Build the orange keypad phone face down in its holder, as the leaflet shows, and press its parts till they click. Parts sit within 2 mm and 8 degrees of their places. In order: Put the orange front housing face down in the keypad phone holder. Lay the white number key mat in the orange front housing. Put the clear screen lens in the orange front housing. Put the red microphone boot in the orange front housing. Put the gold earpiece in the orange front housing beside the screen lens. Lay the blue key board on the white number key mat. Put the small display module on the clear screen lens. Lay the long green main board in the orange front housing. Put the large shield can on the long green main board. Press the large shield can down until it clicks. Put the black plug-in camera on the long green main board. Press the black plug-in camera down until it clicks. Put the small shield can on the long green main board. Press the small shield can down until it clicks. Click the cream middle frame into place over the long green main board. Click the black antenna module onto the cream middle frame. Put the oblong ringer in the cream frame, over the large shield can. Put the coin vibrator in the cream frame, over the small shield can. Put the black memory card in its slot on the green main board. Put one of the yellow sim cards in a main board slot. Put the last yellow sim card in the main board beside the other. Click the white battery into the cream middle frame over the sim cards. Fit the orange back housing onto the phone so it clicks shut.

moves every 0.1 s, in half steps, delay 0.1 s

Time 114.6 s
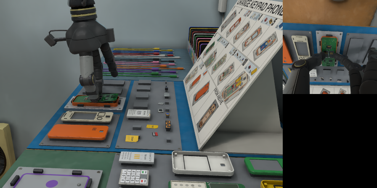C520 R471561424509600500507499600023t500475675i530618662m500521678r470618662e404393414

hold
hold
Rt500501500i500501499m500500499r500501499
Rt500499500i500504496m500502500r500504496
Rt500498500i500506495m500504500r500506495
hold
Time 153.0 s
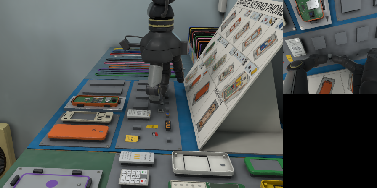C520 R512567424501600504530496595011t500482658i530622660m500516660r470625657e423422416

R502512499
hold
R500504500
hold
hold
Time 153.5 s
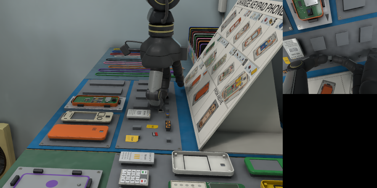C520 R512570424501600504530496595011t500482657i530622660m500516660r470625657e424424416

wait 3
R501504502
hold
hold
Rt500499501
hold
hold
Rt500503501i500503497m500497500
Rt500504501m500495500
Rt500504501
R498502501t500504501m500495500
Rt500499500m500498499
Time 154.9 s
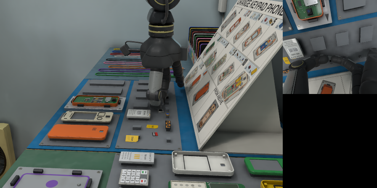C520 R512570424501600504530496595005t500485658i530621660m500513661r470625657e424424416

Rt500499499i500502498r500497503
Ri500500499r500495504
hold
R500502500i500501499
Rr500496503
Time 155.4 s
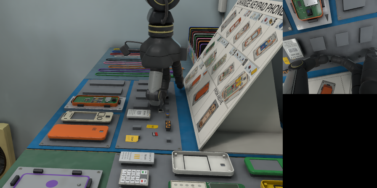C520 R512570424501600504530496595005t500484657i530617664m500512660r470620661e424424416

hold
hold
R500498500
R500494500t500500501
R500486500r500501500
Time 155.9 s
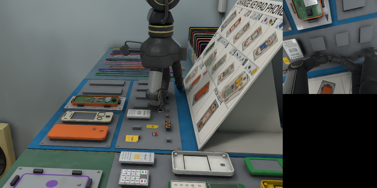C520 R512570424501600504530496595005t500484657i530616664m500512660r470616664e424424416

R498478499r500501499
R482466497500496500500t500501500i500504496r500501499
R463462494500492500500i500505496r500501499
R439474490500488500500
R424490488501486502500
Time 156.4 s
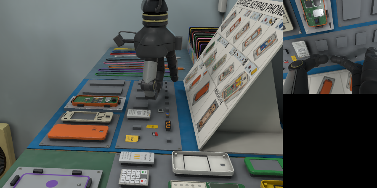C520 R507563423502600504527496596005t500484658i530617663m500512660r470618663e421418415

R418500487501484502500
R418498487501484502500
R416498488501484502500
R420500487501486502500r500501499
R433506489500486500500
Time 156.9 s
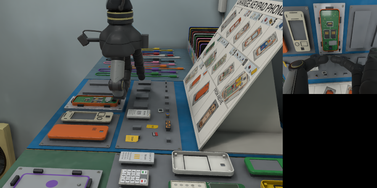C520 R486562420501600504513496599005t500484658i530621660m500512660r470618662e412406409

R452510490500490500500
R474516497
R491516498
R500510500
R500506500
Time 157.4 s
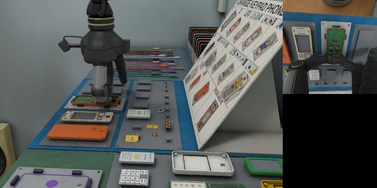C520 R477565419500600504507496600005t500484658i530621660m500512660r470619661e408403406

hold
hold
hold
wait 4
R500500500500498500500
R500500500500496500500
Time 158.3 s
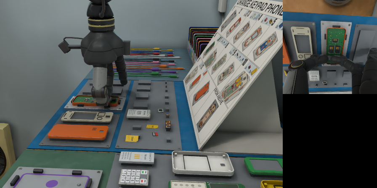C520 R477566419500600504508496600005t500484658i530621660m500512660r470619661e409403406

hold
R498498501500498500500
hold
R500500500
hold
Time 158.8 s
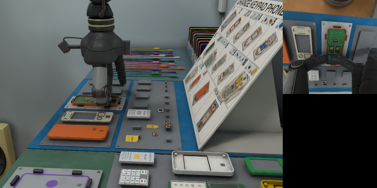C520 R477566419500600504505496600005t500484658i530621660m500512660r470619661e408403406

hold
R499498502
R499496504
R501496502
hold
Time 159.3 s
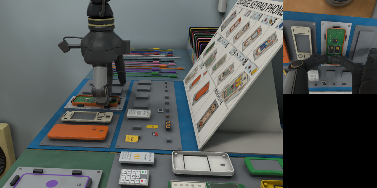C520 R477565419500600504505496600005t500484658i530621660m500512660r470619661e408403406

R499500498
R499502498
hold
R500502500
hold
hold
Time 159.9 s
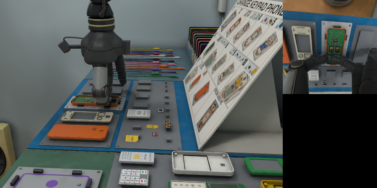C520 R477566419500600504505496600005t500484658i530621660m500512660r470619661e408403406

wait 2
Rt500499500m500501500
hold
Rt500498500m500502500
Ri500502498m500503500r500503498
Rt500499500i500503497r500504497
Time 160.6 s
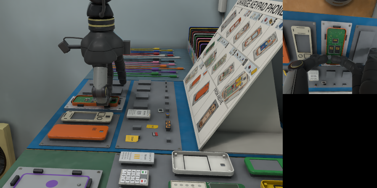C520 R477566419500600504505496600008t500482658i530621660m500513660r470619661e409403406

Rr500503497
Ri500504496r500502498
R500498500i500505496r500503497
R501496498r500503497
R503496489496502501500r500505496
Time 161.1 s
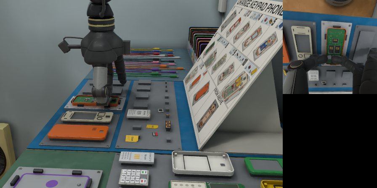C520 R477566419500600504505496600010t500482658i530623659m500515660r470621660e409403406

R505498480492504500500i500501499
R504500484492502500500
hold
hold
R500500500r500502498
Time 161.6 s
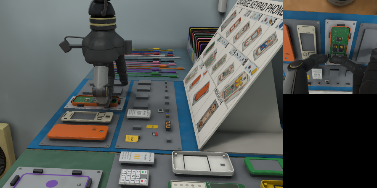C520 R478565416500600500507500600010t500482658i530625657m500515660r470623658e409403409

hold
hold
R500502500
R500506500
R500512500
R500514500
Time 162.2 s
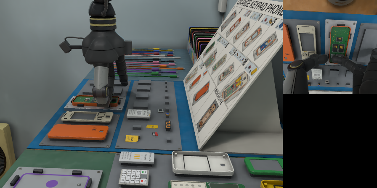C520 R478566416500600500507500600010t500482658i530625657m500515660r470623659e410403409

R499514498m500501501
R499514498
R499514496m500502503
R499516496m500502505
R499516496
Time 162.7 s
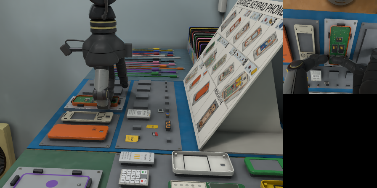C520 R478567416500600500507500600009t500482658i530625657m500514656r470623659e411404409

R499516496m500503507
R499518496m500504507
Rm500505508
Rm500505509
Rm500506509
Rm500506510
Rm500507510
R498516494m500508511
R498512494
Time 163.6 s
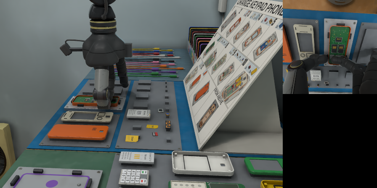C520 R478567417500600500507500600008t500482658i530625657m500513657r470623659e410404409

R498506494m500509511
R497498497m500509510
R498486499m500509508
R498474501
R501466502m500506503
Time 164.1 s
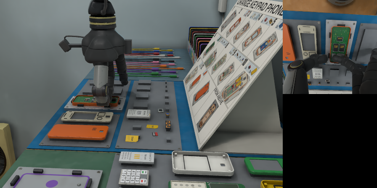C520 R478563416500600500507500600016t500482658i530625657m500521668r470623659e409401409

R500464500m500497496
R500474500m500494493
R500484500m500494493
hold
hold
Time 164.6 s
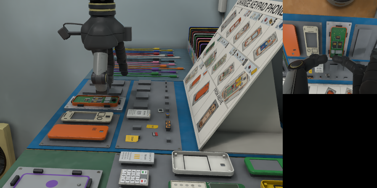C520 R478557416500600500507500600011t500482658i530625657m500516661r470623659e406398409

hold
Rt500499502m500502502
Rt500485513m500516512
Rt500461521m500543520
Rt500441517m500557516
Rt500444507m500552506
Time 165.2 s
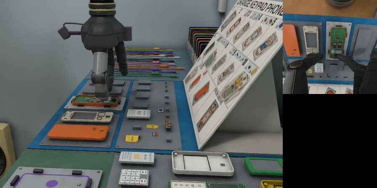C520 R478558416500600500507500600083t500449678i530625657m500555681r470623659e406397409

Rt500459498m500535498
Rt500478496m500518497
Rt500490497
hold
R499500498t500502499m500498499r500502498
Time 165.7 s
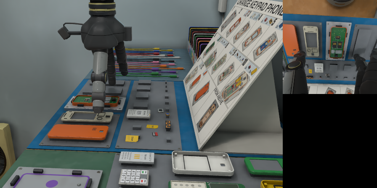C520 R478558416500600500507500600152t500408676i530625657m500590679r470623659e406397409

R495500491t500506499m500494499
R492498486t500509499m500491499
R489498484t500510500m500490500
R490498486t500510500m500490500
R491500484t500508500m500490500
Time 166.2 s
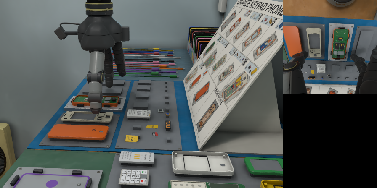C520 R476557413500600500507500600133t500420676i530625657m500577678r470622659e405397408

R491500484t500507499m500490500
R491500484t500506499m500489500
R492498486t500506499m500489500
R492498486t500507500m500489500
R489500484t500508500m500489500
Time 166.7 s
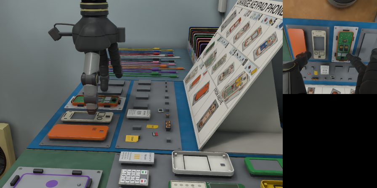C520 R474557409500600500507500600107t500430676i530625657m500560678r470622659e403396405

R489500484t500509500m500489500
R491498484t500509500m500488500
R492498486t500509500m500488500
R492498486t500509500m500488500
R491500484t500509500m500488500
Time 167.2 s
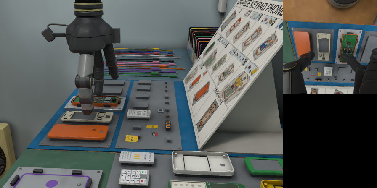C520 R472557405500600500507500600078t500442676i530625657m500543678r470622659e401396403

R491498484t500509500m500488500
R491500484t500509500m500488500
R492498486t500510500m500495500
R493500489t500512500m500495500
R496498493t500512500m500497500
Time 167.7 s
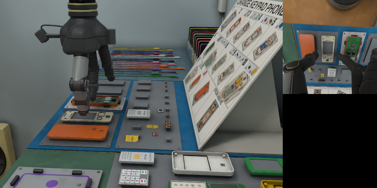C520 R470557401500600500507500600053t500454676i530625657m500530678r470622659e400395401

R496500495t500512500m500497500
Rt500512500
R499500498t500506498i500498501m500489497r500501498
Rt500501500i500500499m500499500r500503498
Rt500502500i500501499
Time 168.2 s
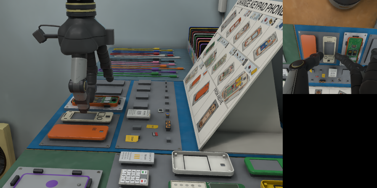C520 R470557400500600500507500600030t500468675i530623658m500522677r470621660e399395400

Rt500505499i500501500m500497499r500503497
Rt500514496i500497503m500480493r500496503
Rt500501501i500500501m500503501r500501499
Rt500498502
hold
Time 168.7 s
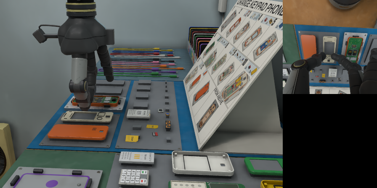C520 R470557400500600500507500600025t500473675i530625657m500521677r470623658e399395400

R500504500
R500512500t500499500i500501499
R500520500
R500522500
R501520502
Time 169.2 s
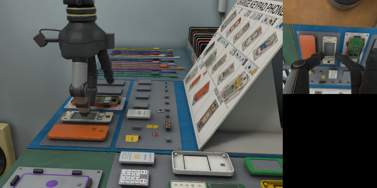C520 R470560400500600500507500600032t500471676i530623658m500526678r470624657e401397400

R501516502
R500510500
R500504500
R500502500
hold
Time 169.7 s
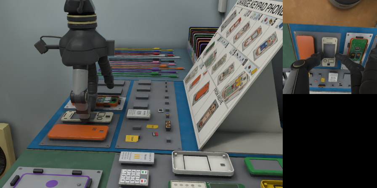C520 R470563401500600500507500600032t500471676i530623658m500526678r470624657e402399400

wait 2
Rt500503500m500496500
Rt500505500m500494500
Rt500505500
Rt500505500m500495500
Rt500501499m500498499
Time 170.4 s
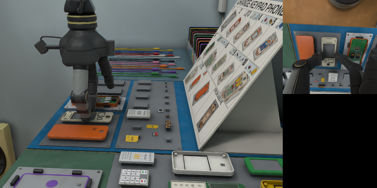C520 R470562400500600500507500600024t500475676i530623658m500522679r470624657e402399400

Rt500502499i500499501m500496498r500496503
Ri500497502r500494505
Ri500496503r500494505
Rr500495504
Ri500494505r500495504
hold
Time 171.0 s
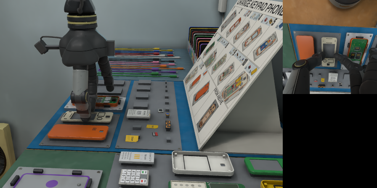C520 R470563401500600500507500600024t500475676i530618662m500522678r470617663e402399400

R500498500
R500496500i500499501r500498502
R500490500
R500482500i500501499
R501476512i500503498
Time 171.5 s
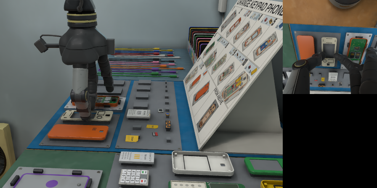C520 R470561400500600500507500600024t500475676i530615665m500522678r470614666e401398400

R502476539i500502498r500500499
R504482567i500500499r500501499
R506490590i500499501r500500499
R506498592500498500500i500497502
R504504576
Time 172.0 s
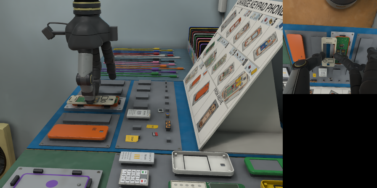C520 R471557415500600500507500600024t500475676i530617664m500522678r470613666e402394407

R501506549i500499500
R500508523i500499500r500500501
R500510508
R500508500
R499504498
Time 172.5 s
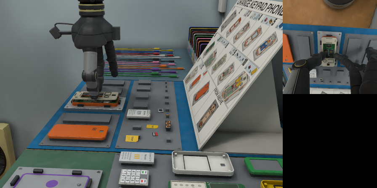C520 R471559424500600500506500600024t500475676i530613666m500522678r470613666e406394415

hold
hold
hold
R500500500
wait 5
R500502500
hold
R502502499
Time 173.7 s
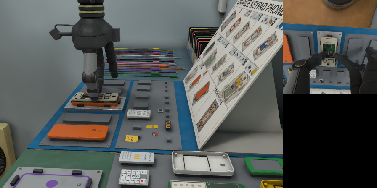C520 R471560424500600500506500600024t500475676i530612666m500522678r470613667e406394414

hold
R500500500
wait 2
R501498502
R499496504
R499496502498500501500
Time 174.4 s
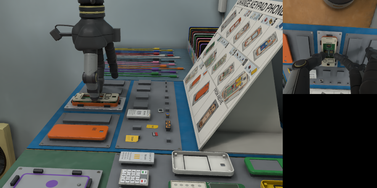C520 R471559424500600500506500600024t500475676i530612666m500522678r470613667e406394414

R499500498
hold
R500504500
R500502500
hold
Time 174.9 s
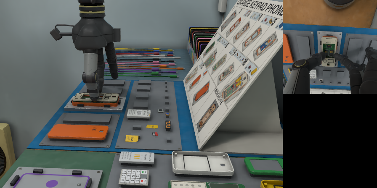C520 R471560424500600499506501600024t500475676i530612666m500522678r470613667e406394415

hold
hold
R500502500
R500508500
R500512500
R500514500
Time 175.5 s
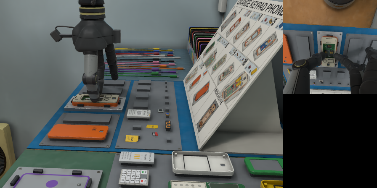C520 R471561424500600499506501600024t500475676i530612666m500522678r470613667e407395415

R500516500
R500520500
R500526500
R500530500
R500534500
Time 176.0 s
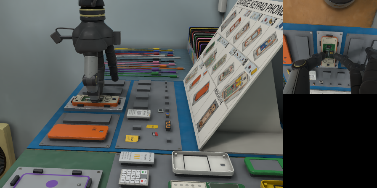C520 R471561424500600498506502600025t500474675i530612666m500522677r470613667e408396416

R500536500
R499538498
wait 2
R499534498i500502499m500497501r500501499
R499530498t500500501i500506496m500500502r500506495
R499522498t500498501i500509494m500503502r500510492
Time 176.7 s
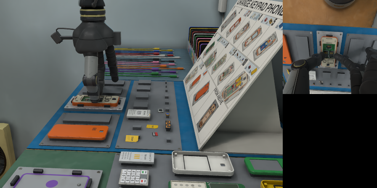C520 R471562424500600498506502600025t500474675i530614665m500522676r470613666e408396416

R499514498t500497501i500510492m500504502r500510491
R499508498m500505502r500507494
R499500498t500496502m500506503
R500496500t500495502i500503497m500507503
R498494501i500504496m500507503
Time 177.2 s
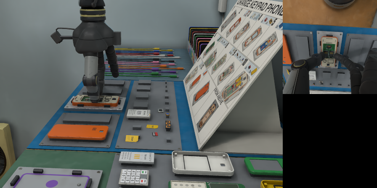C520 R471561424500600499506501600027t500474675i530622660m500524677r470625657e407395415

Rt500496501m500502501
Rt500500499m500499499
Rt500501499m500498499
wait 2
R511488493t500503500i500503497m500496500
R524480481t500505500m500494500
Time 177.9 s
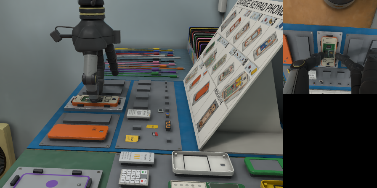C520 R471561424500600499506501600033t500471676i530622660m500527678r470625656e407395415

R549482460502502499500
R573492441t500501500m500499499
R589498430t500507498i500502498m500489496r500497503
R591500430t500501500i500504496m500499500r500500501
R589500430t500503499i500504497m500496499r500499501
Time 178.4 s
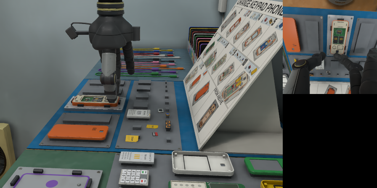C520 R485557413500600500507500600021t500476675i530621661m500520677r470625657e408401408

R589498430t500509497i500501499m500488496r500496503
R589498430t500500501i500504496m500503501r500501499
R585498433499502498500m500506502r500505496
R565500449r500503497
R541502468i500501499r500503497
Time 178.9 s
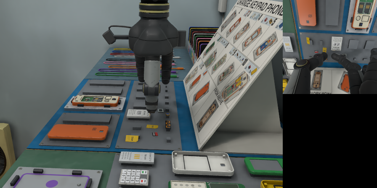C520 R510557394499600501507499600016t500479675i530624657m500519677r470623659e416422401

R521500486
R512498492499500498500
R507500496
hold
hold
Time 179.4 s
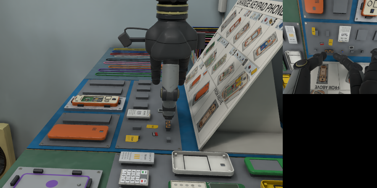C520 R515557390500600501507499600019t500478676i530625657m500520678r470624657e417425400

R500500500
hold
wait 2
R500508500
R500518500
R501524502
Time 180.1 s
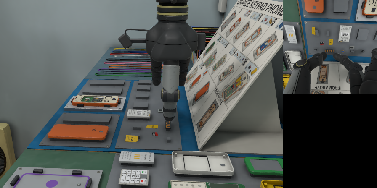C520 R515559390500600501507499600019t500478676i530625657m500520678r470624657e418427400

R502522501
R500516500
R500514500
hold
R498504501
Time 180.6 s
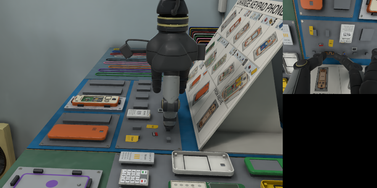C520 R515563390500600501507499600019t500478676i530625657m500520678r470624657e419429400

hold
hold
hold
Rt500502500m500499500
Rt500505500m500496500
hold
